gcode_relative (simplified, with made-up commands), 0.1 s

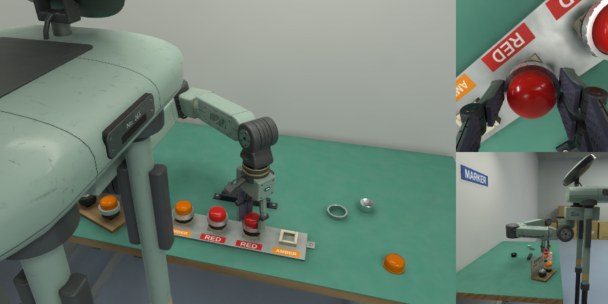R 366 -284 56, 0 0 -100, 63 78 0, 53. Base. Camera -377 -400 716, 83 20 -52, 24 -97 1

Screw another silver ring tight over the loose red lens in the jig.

G91 G1 X0.0 Y0.0 Z0.0 A0.0 B0.0 C-11.8 S45.7
